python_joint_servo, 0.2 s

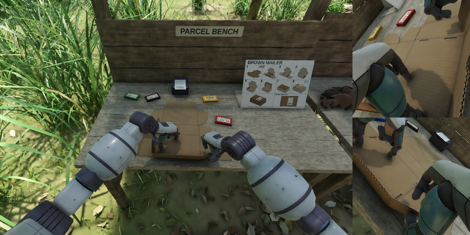R joints 17 35 -29 113 25 -63 18, 574 -161 46, 4 2 -100, 93 36 5, 17, tips 24 32 134, 26 84 135, 9 54 93. L joints 33 23 -37 92 43 -63 -17, 652 39 23, 1 0 -100, -64 77 -1, 50, tips 21 -9 153, 21 -104 155, 8 -54 93. Torso joints 564. Base. Head 0 46. Camera 109 0 766, 70 0 -71, 0 -100 0
right.servo_j([0.300, 0.612, -0.506, 1.969, 0.432, -1.098, 0.308])
right.gripper.move(0.017)
right.move_thumb(0.024, 0.032, 0.134)
right.move_index(0.026, 0.084, 0.135)
right.move_middle(0.009, 0.054, 0.093)
left.servo_j([0.575, 0.400, -0.640, 1.607, 0.756, -1.104, -0.303])
left.gripper.move(0.050)
left.move_thumb(0.021, -0.009, 0.153)
left.move_index(0.021, -0.104, 0.155)
left.move_middle(0.008, -0.054, 0.093)
torso.move(0.564)
base.move(0.000, 0.000, 0.000)
head.move(0.000, 0.799)

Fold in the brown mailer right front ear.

right.servo_j([0.367, 0.570, -0.526, 1.947, 0.425, -1.140, 0.305])
right.move_thumb(0.025, 0.032, 0.133)
right.move_index(0.025, 0.083, 0.135)
left.servo_j([0.566, 0.397, -0.642, 1.582, 0.756, -1.068, -0.327])
left.gripper.move(0.047)
left.move_thumb(0.023, -0.014, 0.154)
left.move_index(0.022, -0.107, 0.155)
torso.move(0.562)
head.move(-0.002, 0.799)
